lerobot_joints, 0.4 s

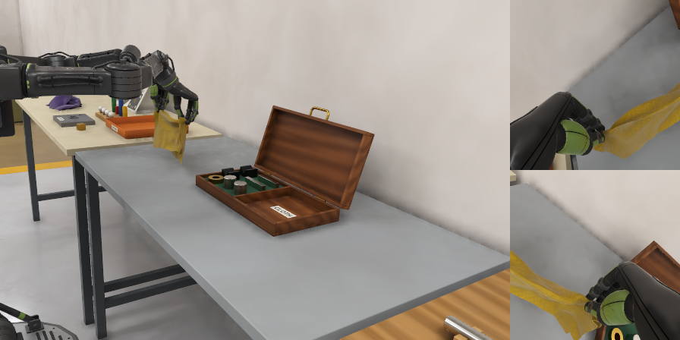R joints 90 18 -85 73 57 -76 60, 639 -62 189, -1 -1 -100, 100 -4 -1, 0, tips 17 42 125, 22 55 127, 4 51 124, -13 47 121, -27 49 109. L joints 82 33 -72 78 56 -74 43, 644 172 189, -1 0 -100, -100 3 0, 0, tips 16 -41 125, 22 -53 127, 5 -50 126, -13 -47 122, -28 -49 109. Torso joints 453. Base. Camera -63 -1556 522, 53 79 -29, 84 -55 4
{"right_j1.pos": 89.8, "right_j2.pos": 18.3, "right_j3.pos": -84.7, "right_j4.pos": 73.4, "right_j5.pos": 56.7, "right_j6.pos": -75.5, "right_j7.pos": 59.7, "right_grip.pos": 0, "right_thumb_x.pos": 17.1, "right_thumb_y.pos": 41.6, "right_thumb_z.pos": 124.5, "right_index_x.pos": 22.0, "right_index_y.pos": 54.6, "right_index_z.pos": 126.6, "right_middle_x.pos": 3.7, "right_middle_y.pos": 51.0, "right_middle_z.pos": 124.3, "right_ring_x.pos": -12.8, "right_ring_y.pos": 47.1, "right_ring_z.pos": 121.2, "right_little_x.pos": -27.2, "right_little_y.pos": 49.3, "right_little_z.pos": 109.4, "left_j1.pos": 82.3, "left_j2.pos": 32.7, "left_j3.pos": -72.2, "left_j4.pos": 78.5, "left_j5.pos": 56.2, "left_j6.pos": -74.1, "left_j7.pos": 42.9, "left_grip.pos": 0, "left_thumb_x.pos": 15.7, "left_thumb_y.pos": -41.3, "left_thumb_z.pos": 124.7, "left_index_x.pos": 21.9, "left_index_y.pos": -53.4, "left_index_z.pos": 126.6, "left_middle_x.pos": 5.0, "left_middle_y.pos": -49.6, "left_middle_z.pos": 125.9, "left_ring_x.pos": -12.6, "left_ring_y.pos": -46.7, "left_ring_z.pos": 122.0, "left_little_x.pos": -28.0, "left_little_y.pos": -48.6, "left_little_z.pos": 109.5, "t1.pos": 452.9, "forward.pos": 0.0, "left.pos": 0.0, "turn_left.pos": 0.0}

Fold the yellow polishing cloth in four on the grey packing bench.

{"right_j1.pos": 88.8, "right_j2.pos": 20.5, "right_j3.pos": -85.0, "right_j4.pos": 78.6, "right_j5.pos": 55.0, "right_j6.pos": -75.6, "right_j7.pos": 62.5, "right_grip.pos": 0, "right_thumb_x.pos": 21.5, "right_thumb_y.pos": 83.8, "right_thumb_z.pos": 98.5, "right_index_x.pos": 18.9, "right_index_y.pos": 27.4, "right_index_z.pos": 113.2, "right_middle_x.pos": 4.8, "right_middle_y.pos": 41.2, "right_middle_z.pos": 118.6, "right_ring_x.pos": -12.8, "right_ring_y.pos": 47.0, "right_ring_z.pos": 121.1, "right_little_x.pos": -27.1, "right_little_y.pos": 49.2, "right_little_z.pos": 109.4, "left_j1.pos": 80.9, "left_j2.pos": 34.9, "left_j3.pos": -72.3, "left_j4.pos": 83.3, "left_j5.pos": 54.8, "left_j6.pos": -74.1, "left_j7.pos": 45.7, "left_grip.pos": 0, "left_thumb_x.pos": 21.0, "left_thumb_y.pos": -84.0, "left_thumb_z.pos": 98.8, "left_index_x.pos": 18.2, "left_index_y.pos": -25.1, "left_index_z.pos": 112.1, "left_middle_x.pos": 5.6, "left_middle_y.pos": -36.5, "left_middle_z.pos": 117.9, "left_ring_x.pos": -12.6, "left_ring_y.pos": -47.5, "left_ring_z.pos": 122.0, "left_little_x.pos": -28.0, "left_little_y.pos": -48.6, "left_little_z.pos": 109.5, "t1.pos": 452.9, "forward.pos": 0.0, "left.pos": 0.1, "turn_left.pos": 0.0}
